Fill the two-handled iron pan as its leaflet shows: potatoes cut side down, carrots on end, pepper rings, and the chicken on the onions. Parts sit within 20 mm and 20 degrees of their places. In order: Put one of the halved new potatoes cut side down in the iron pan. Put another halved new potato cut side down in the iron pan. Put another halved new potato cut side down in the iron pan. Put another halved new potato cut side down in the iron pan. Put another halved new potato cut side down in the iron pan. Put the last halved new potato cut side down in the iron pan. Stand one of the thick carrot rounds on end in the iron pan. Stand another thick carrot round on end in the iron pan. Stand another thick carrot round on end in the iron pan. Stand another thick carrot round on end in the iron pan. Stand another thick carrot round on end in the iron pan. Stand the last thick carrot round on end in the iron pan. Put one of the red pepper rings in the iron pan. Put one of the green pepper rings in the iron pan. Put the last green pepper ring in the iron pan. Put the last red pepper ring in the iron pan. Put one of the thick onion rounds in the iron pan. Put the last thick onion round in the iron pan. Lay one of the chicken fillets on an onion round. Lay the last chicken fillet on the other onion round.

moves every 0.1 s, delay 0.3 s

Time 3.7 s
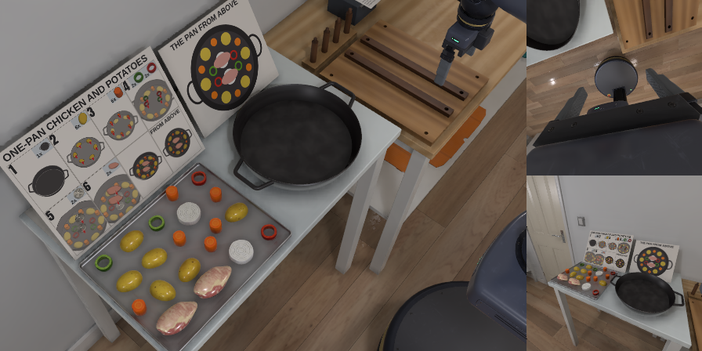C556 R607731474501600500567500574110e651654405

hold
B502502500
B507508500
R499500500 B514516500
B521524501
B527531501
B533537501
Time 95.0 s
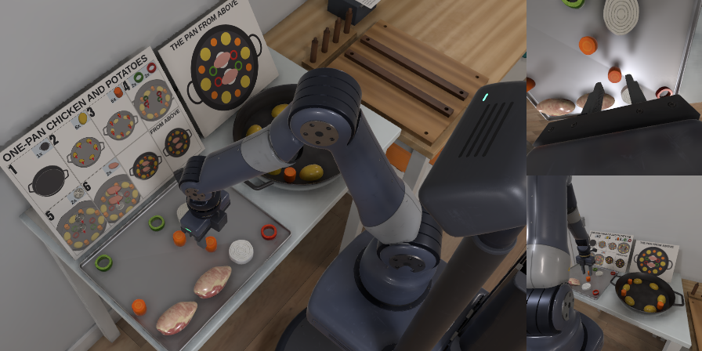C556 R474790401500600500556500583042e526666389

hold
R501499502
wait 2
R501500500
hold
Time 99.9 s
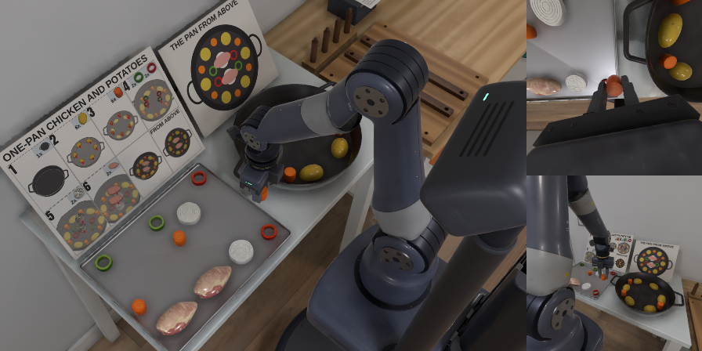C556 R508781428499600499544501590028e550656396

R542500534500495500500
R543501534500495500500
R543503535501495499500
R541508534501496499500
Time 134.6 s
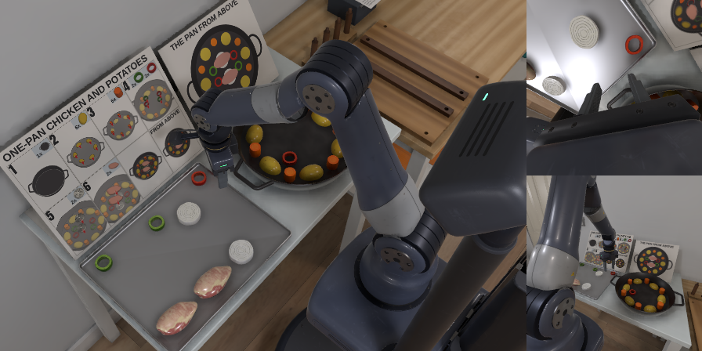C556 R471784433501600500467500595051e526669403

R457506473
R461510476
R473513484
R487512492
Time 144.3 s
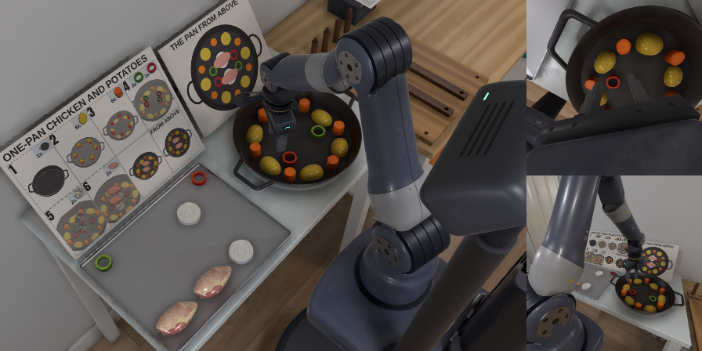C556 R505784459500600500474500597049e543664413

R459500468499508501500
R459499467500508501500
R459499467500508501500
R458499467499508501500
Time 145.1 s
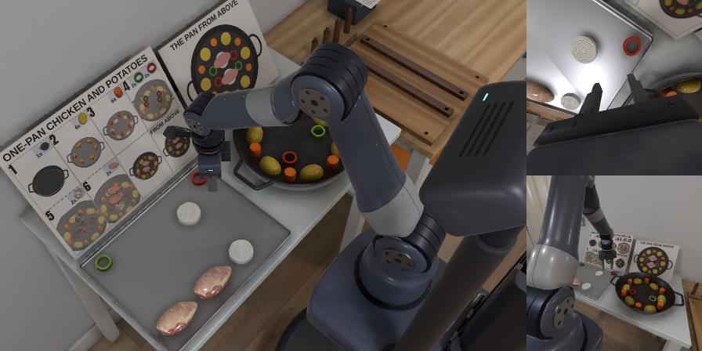C556 R470784432500600500497500600049e525669402

R459499468499508501500
R460499468500508501500
R460499468500508500500
R459500467499508500500
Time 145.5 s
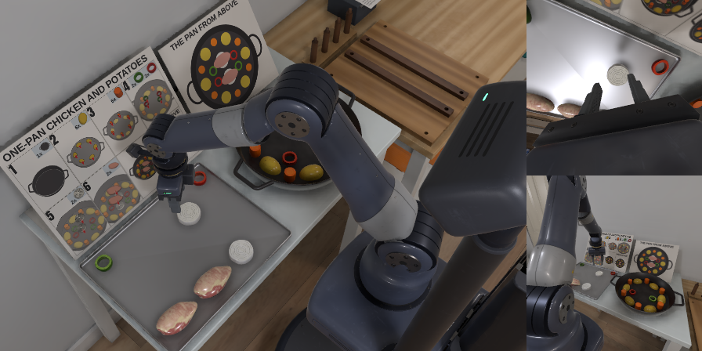C556 R451784418501600500510500600049e515675396

R459501467499508501500
R460502468500508501500
R463506470500507500500
R466510473500505500500
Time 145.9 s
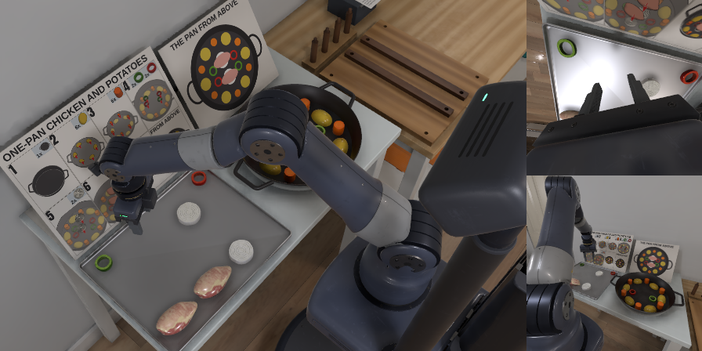C556 R430784402500600500524500597049e504685389

R478512483
R490512491500501501500
R498506497
R500501500
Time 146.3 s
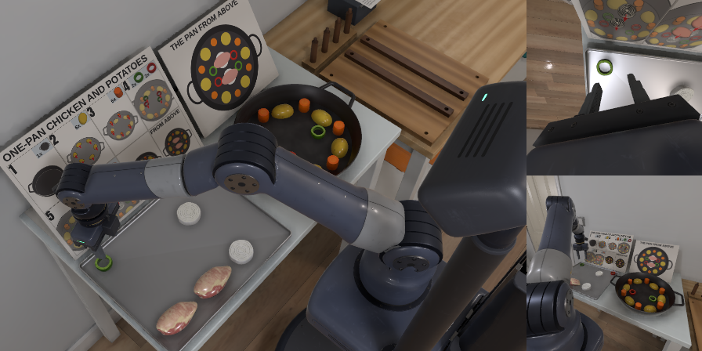C556 R416789391501600500531499595049e494698384

hold
hold
hold
hold
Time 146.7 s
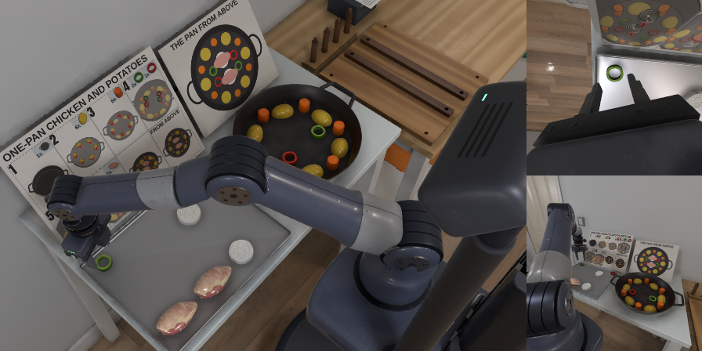C556 R415790390500600500532500595049e493699384

R502499501
hold
R502498501
hold
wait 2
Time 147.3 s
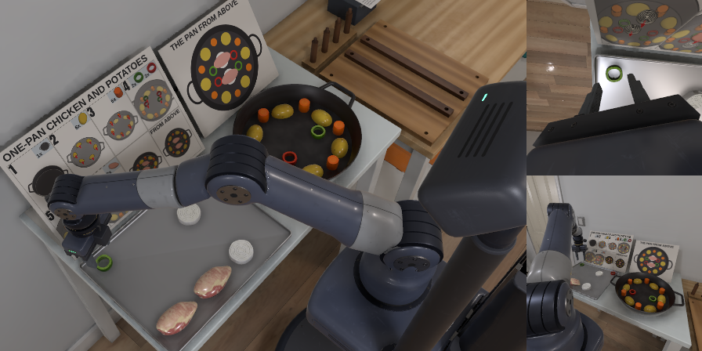C556 R415790391500600500531500595049e493699384

R501508500
R501516500
R501522500
R502524500
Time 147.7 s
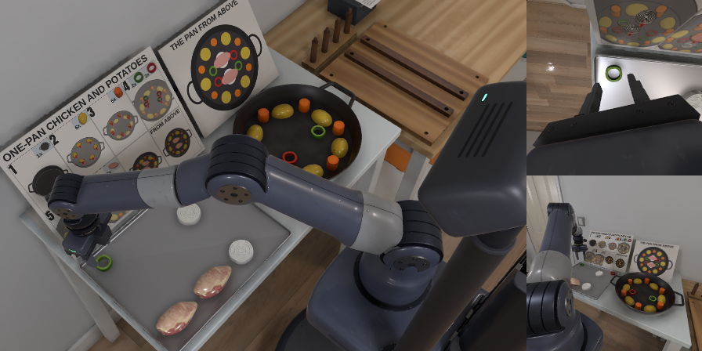C556 R415793391501600500531500595049e493700384

R502519500
R501511500
hold
hold
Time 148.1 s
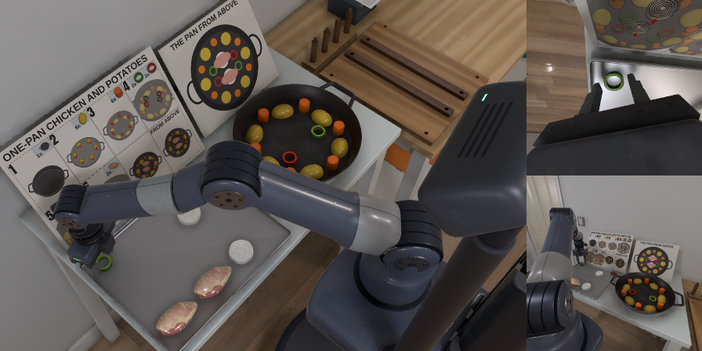C556 R415801391501600500531500595049e491704384

R501498500499500501497
hold
R502499500500500500497
hold
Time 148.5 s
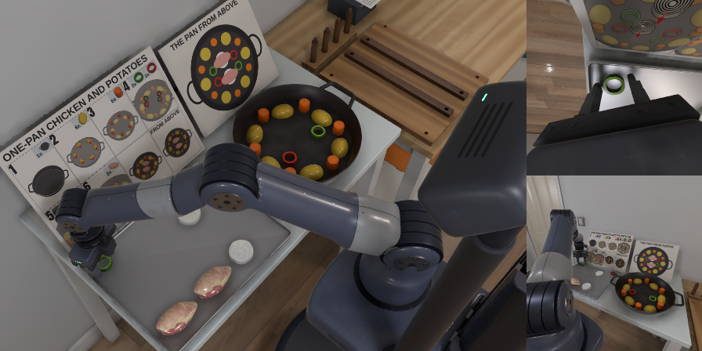C556 R415803391500600499532501595046e490705384

R501499500500500500497
hold
R501499500500500500497
hold
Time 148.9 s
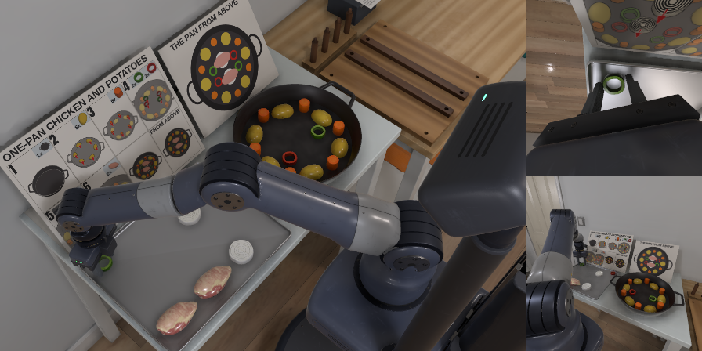C556 R415803391500600500532500595040e490705384

R502499500500500500497
hold
R501499500500500500497
hold
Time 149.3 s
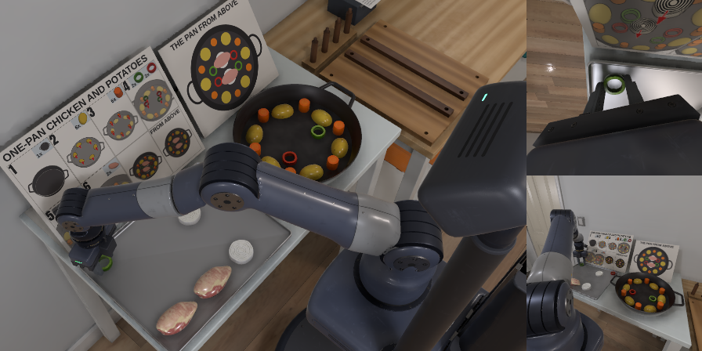C556 R415803391500600500532500595035e490705384

R501497500500500501497
R502489500500500501497
R502480500500500500497
R501471501500500500497
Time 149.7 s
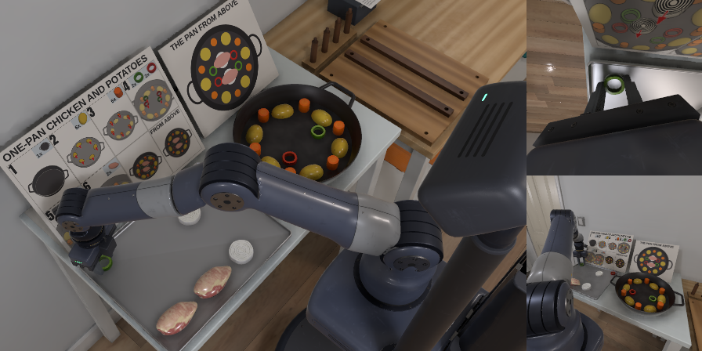C556 R415802391500600500532500595035e490705384

R500467501500500500497
R501478500500500500497
R502492500
R502499500500500500497
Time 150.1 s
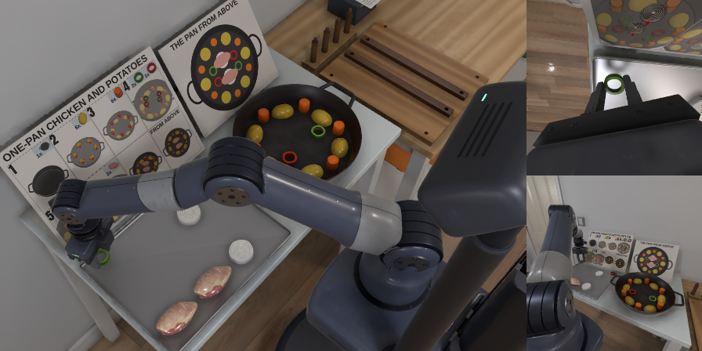C556 R415791391500600500532500595034e493699384

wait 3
R505492503500501500500
R511485509500503500500
R523483519500505500500
R535486528500508500500
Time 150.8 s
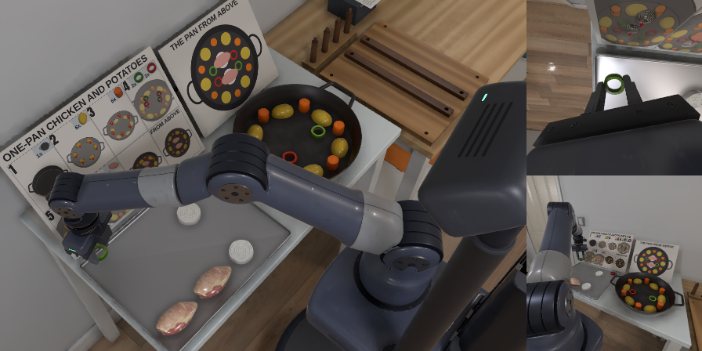C556 R416789391500600500532500595034e494697384

R540490533500511500500
R542494534500512500500
R542497535500512499500
R541498534500511499500
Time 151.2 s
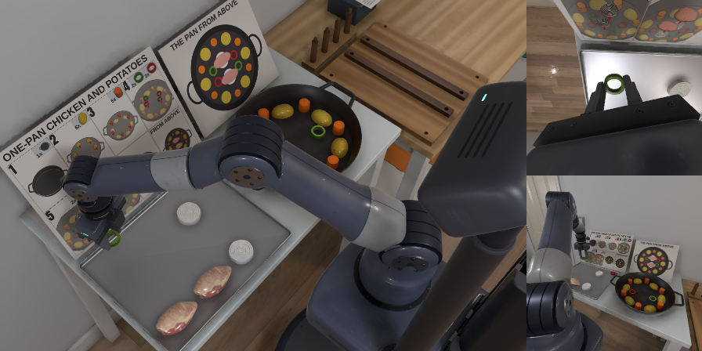C556 R427783400500600500541500591034e503685389

R541499534500512500500
R542499534501512500500
R542499535501512500500
R542499535500512500500
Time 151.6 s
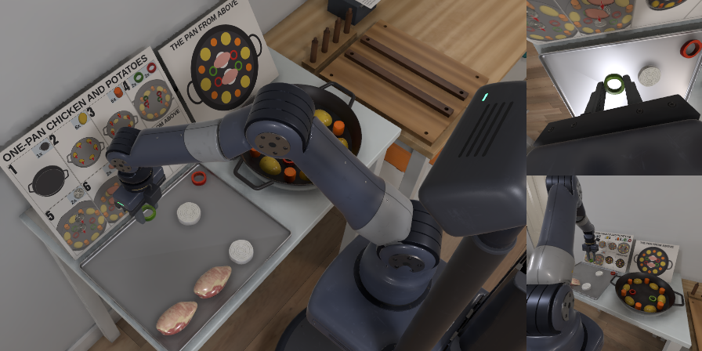C556 R445782415500600499557501583034e514676396

R542499534500512499500
R542499534500512499500
R541500534500512500500
R541500534500512500500
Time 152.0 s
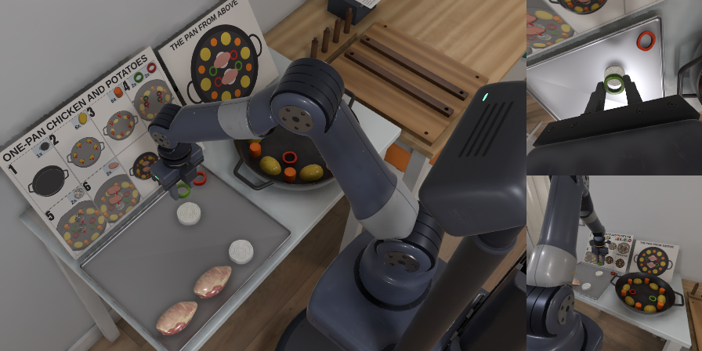C556 R465782432500600500573500569034e524670402

R541499535501512499500
R541499534501512499500
R541500534500512500500
R541500534500511500500
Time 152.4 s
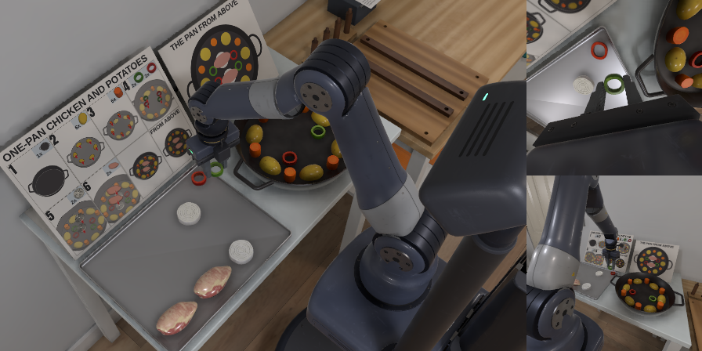C556 R483782447500600500584500554034e533667408

R542503534500511500500
R539508532501510500500
R533521528501506499500
R524532520500503499500
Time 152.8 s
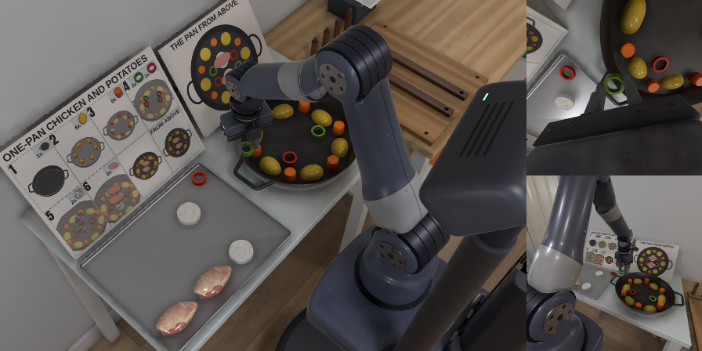C556 R499783460500600499591501541034e541666415

R513536511
R505532504
R501522500501500500500
R501513499501500500509
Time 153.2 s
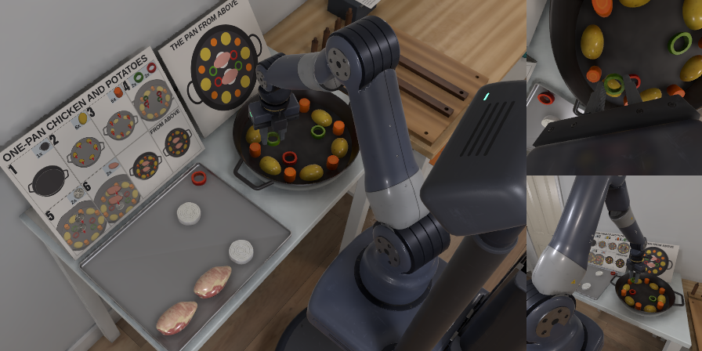C556 R512795471500600499595500533034e542672425

R500505499
hold
hold
hold
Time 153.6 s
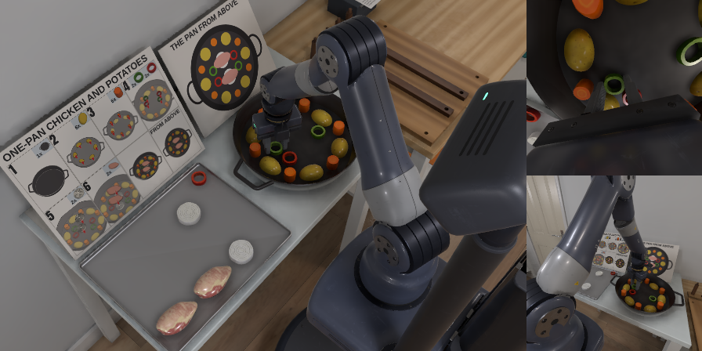C556 R512802471500600500595500533043e539675429

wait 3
R500500499
hold
R501500499
hold
hold
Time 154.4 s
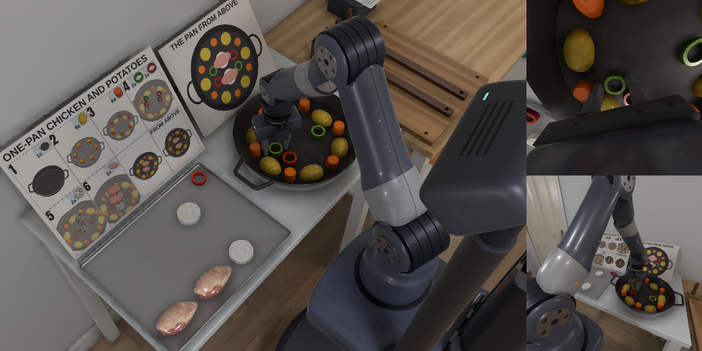C556 R512802470500600500595500533043e539675429

R500489499
R499478499
R493465496500501500500
R484460491500503500500
R470467484500505500500
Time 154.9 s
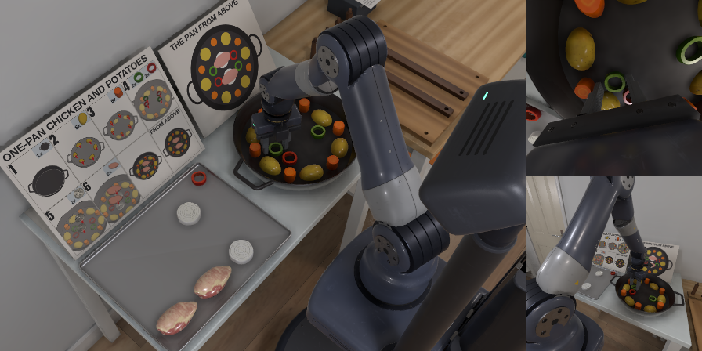C556 R512798470500600500595500533043e541673426

R459481479500507500500
R453492477499507500500
R452498476499507501500
R451501476500508501500
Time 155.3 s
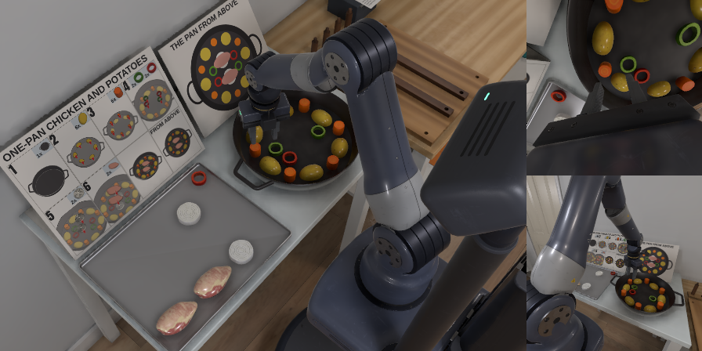C556 R497784463500600500597500524043e539668417

R453503476500508500500
R455507477500508500500
R460510480500507501500
R474512487500504501500
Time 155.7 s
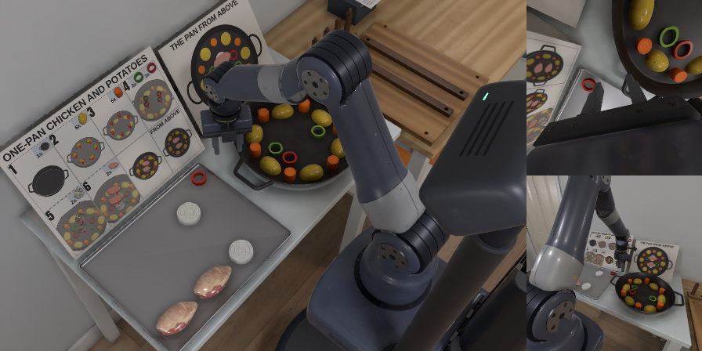C556 R478784454501600500599499514043e528672413

R488512493
R496508498
hold
R501499500
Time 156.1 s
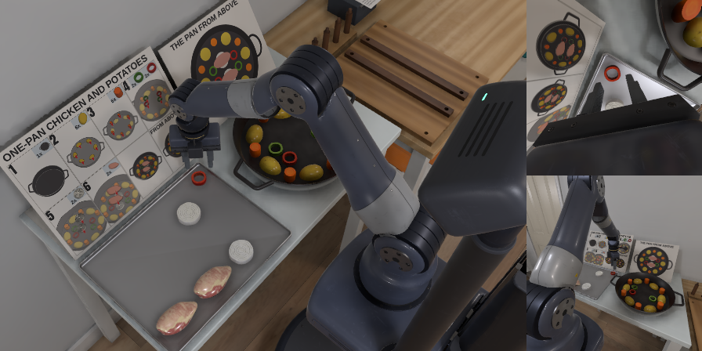C556 R465790448501600500600499507043e520677412

hold
hold
hold
R502499500
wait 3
R501507501
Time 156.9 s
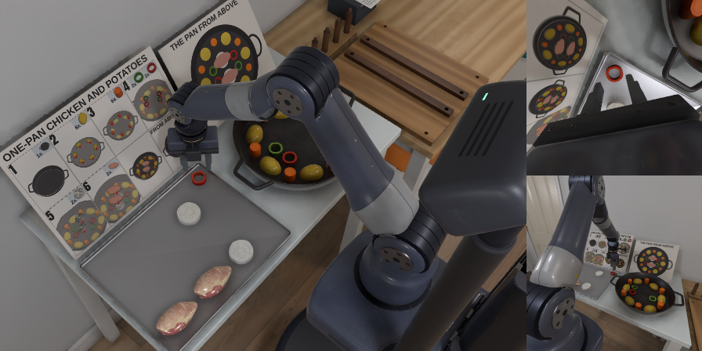C556 R465790448500600500600500507043e520677412

R501516501
R501523500499501500500
R501523500
R501518500
R501511500
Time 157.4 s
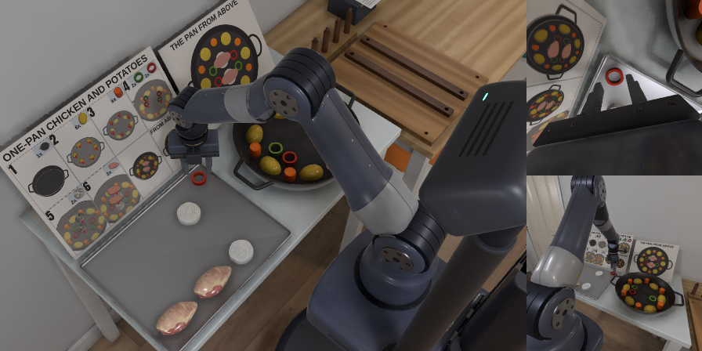C556 R465798448500600499600500507043e517681414

hold
hold
R502499500501500500497
hold
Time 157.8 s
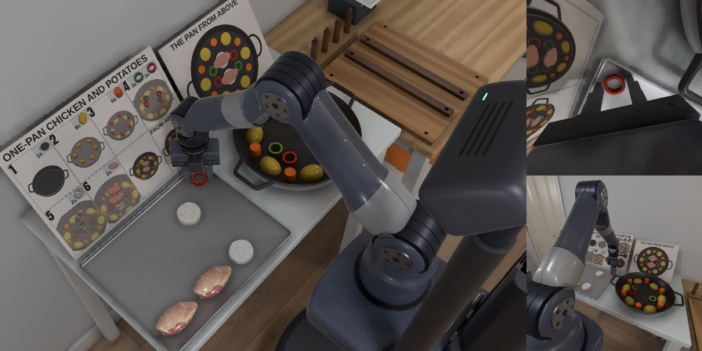C556 R465802448500600499600500507043e515684416

R501499499500500500497
hold
R501499500500500501497
hold
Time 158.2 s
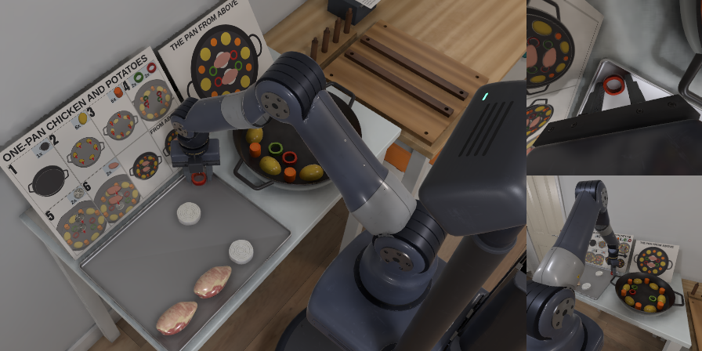C556 R465802448500600500600500507038e515684415

R501498500500500500497
R501490500500500500497
R501480500500500500497
R501470500500500500497
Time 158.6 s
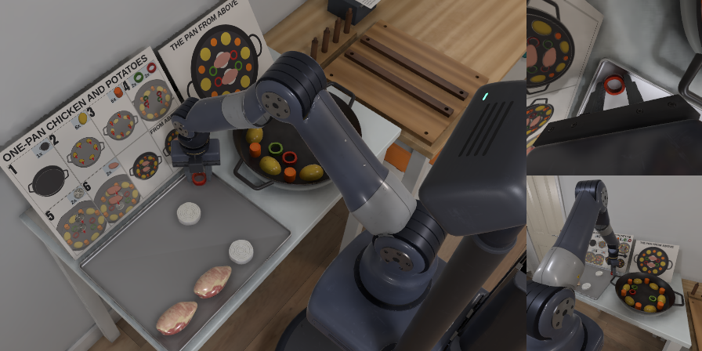C556 R465802448500600500600500507036e515683415

R501468500500500500497
R501479500500500500497
R501493500500500500497
R501499500500500500497
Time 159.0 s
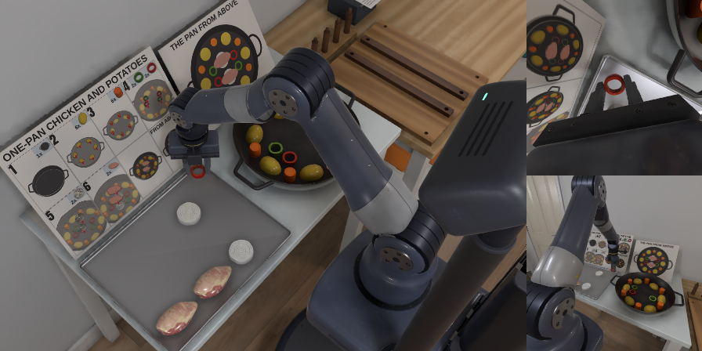C556 R465790448500600500600500507036e519678413

hold
R502498500500499500497
R506492503500498500500
R512485507500495500500
R525484516500488500500
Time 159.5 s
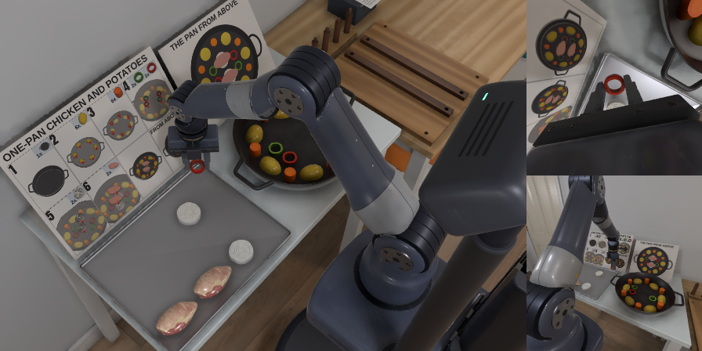C556 R465789448500600500600500507036e520677412

R537487524500481500500
R544491529500477500500
R544495530500476500500
R545498531500475500500
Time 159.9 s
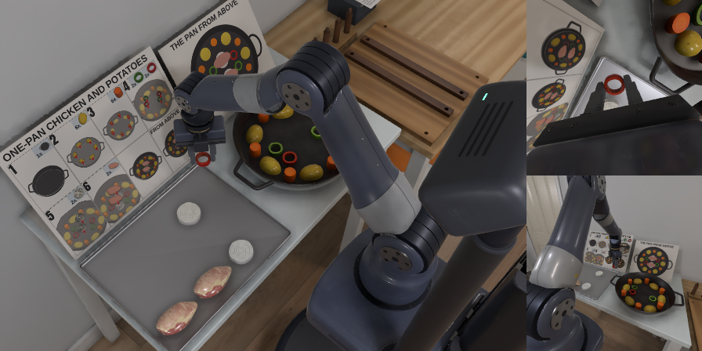C556 R475783455500600500597500525036e528672414

R545500530500475500500
R544500529501476500500
R545499530501475499500
R545499530500475499500
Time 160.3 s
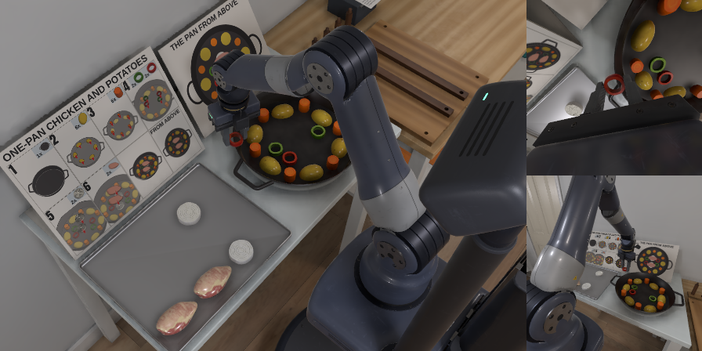C556 R495782468499600499581501558036e538670419

R544500530500476500500
R543504529501477500500
R543509528501477499500
R535521523501484499500
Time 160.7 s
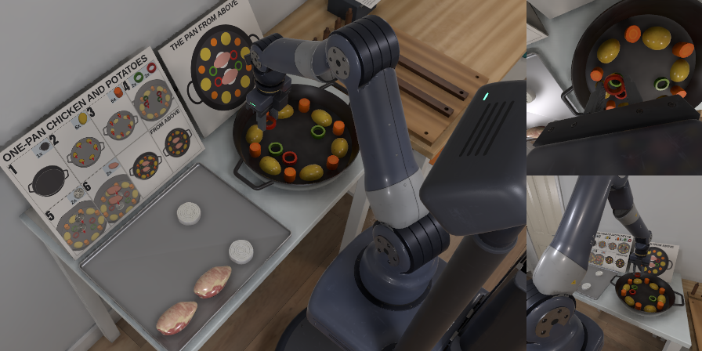C556 R514782481499600499555501584036e546669425

R526532518500491500500
R513534509
R505531503
R501522500
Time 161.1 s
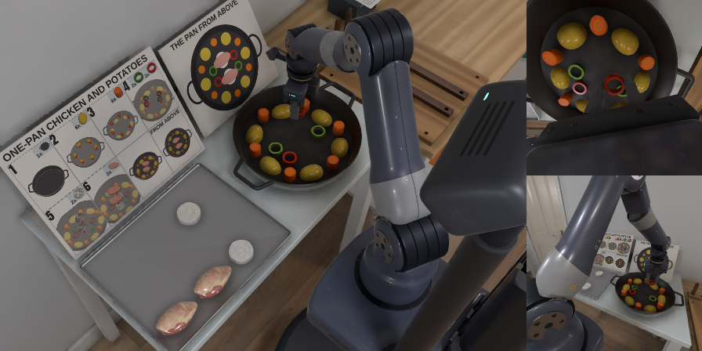C556 R530791491500600499532501595036e552674434

R500514499501500500508
R500505499
R500501499
hold
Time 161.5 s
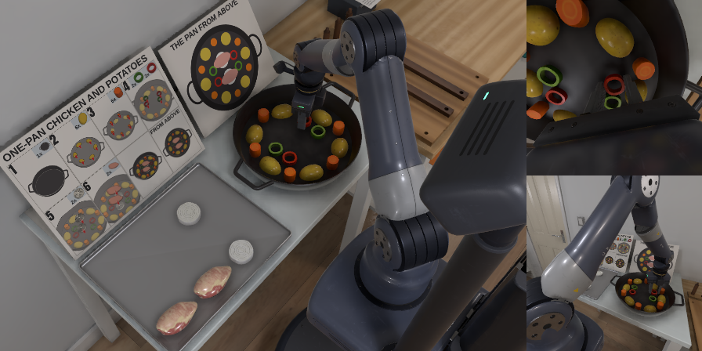C556 R531801492500600499532501595036e550680440

hold
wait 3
R500499499
hold
hold
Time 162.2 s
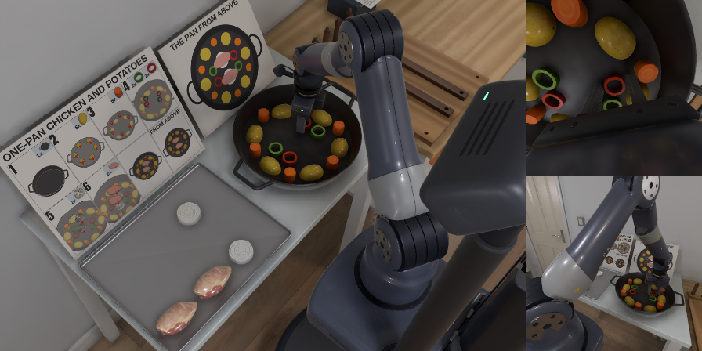C556 R531802492500600500532500595044e550680440

hold
R500490499
R499478498
R495465494
R488460487500500500527
R477467476
R468480466
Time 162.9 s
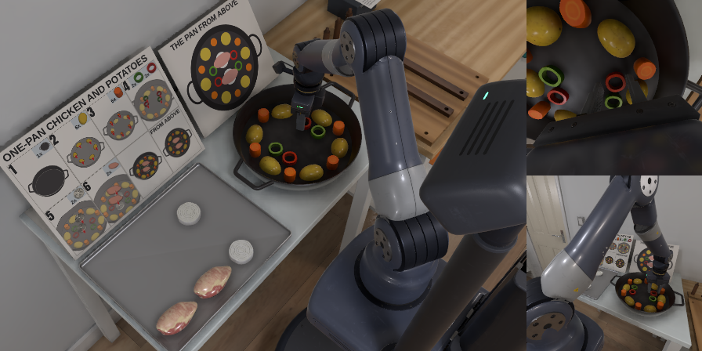C556 R530794491500600500532500595044e551675435

R465492463
R464497462
R463500461
R463500461
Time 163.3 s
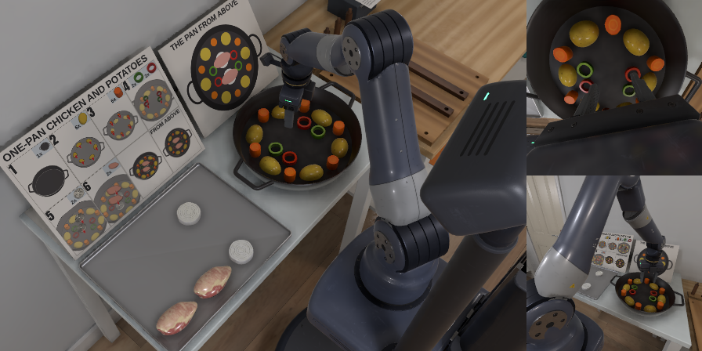C556 R517784478500600500532500595071e547668423

R463500461
R463499462
R462499461
R463499461
